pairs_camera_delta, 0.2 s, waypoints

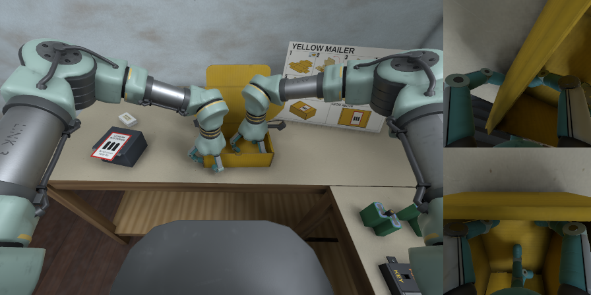R 103 7 667, 1 64 77, -49 67 -56, 67, tips 0 -41 143, 36 20 143, -36 21 143. L -38 53 635, -4 65 76, 50 -65 57, 38, tips 0 24 132, 27 -13 130, -22 -14 131. Base. Head 0 48. Camera 516, 0 -67 -74

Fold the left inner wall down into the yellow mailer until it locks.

R: position x=+0 y=+12 z=+11 rotation rx=+1.1 ry=-0.2 rz=+0.4 grip=+9 thumb thumb_x=+0 thumb_y=+0 thumb_z=+0 index index_x=+5 index_y=+10 index_z=+5 middle middle_x=-3 middle_y=+1 middle_z=+2 | L: position x=+0 y=-1 z=+1 rotation rx=+0.2 ry=+1.1 rz=+1.1 grip=-21 thumb thumb_x=+0 thumb_y=-11 thumb_z=-7 index index_x=-24 index_y=+11 index_z=-14 middle middle_x=+19 middle_y=+12 middle_z=-14 | base forward=+0 left=+0 turn_left=+0.0 | head pan=-0.1 tilt=+0.0
